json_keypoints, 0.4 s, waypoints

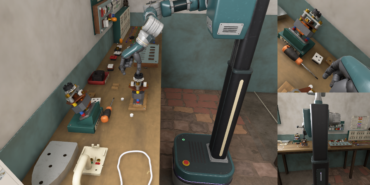R 469 248 964, -4 5 -100, 99 16 -4, 30, tips 15 16 125, 15 78 125, 6 44 74, -10 41 66, -21 39 60. Base. Camera 343 1120 1375, 9 -86 -51, -99 -10 0
{"arm": {"points": [474.8, 243.1, 1084.0, 444.6, 244.4, 965.2, 494.2, 252.5, 963.3], "thumb": [15.0, 15.6, 125.5], "index": [14.7, 78.0, 125.1], "middle": [6.4, 43.8, 73.9], "ring": [-9.8, 40.6, 65.7], "little": [-21.0, 38.8, 59.6]}, "base": [0.0, 0.0, 0.000]}

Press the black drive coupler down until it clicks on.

{"arm": {"points": [453.9, 242.2, 1141.8, 416.0, 242.4, 1022.5, 486.5, 253.8, 1021.5], "thumb": [15.2, 0.3, 124.5], "index": [14.7, 93.1, 125.1], "middle": [6.5, 43.8, 73.4], "little": [-21.6, 38.6, 59.6]}}
